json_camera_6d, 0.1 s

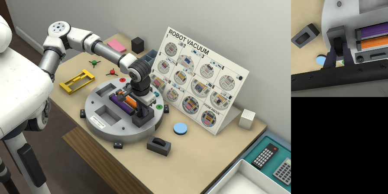R -11 56 1330, 4 67 74, -70 -51 50, 17. Base. Camera 1906, 0 -70 -72
{"arm": {"position": [-0.011, 0.056, 1.330], "rotation": [-0.716, 0.539, -0.444, -0.697, -0.512, 0.503], "gripper": 0.017}, "base": [0.000, 0.000, 0.000]}

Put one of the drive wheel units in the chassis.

{"arm": {"position": [-0.011, 0.058, 1.333], "rotation": [-0.716, 0.534, -0.450, -0.697, -0.509, 0.505], "gripper": 0.008}, "base": [0.000, 0.000, 0.000]}
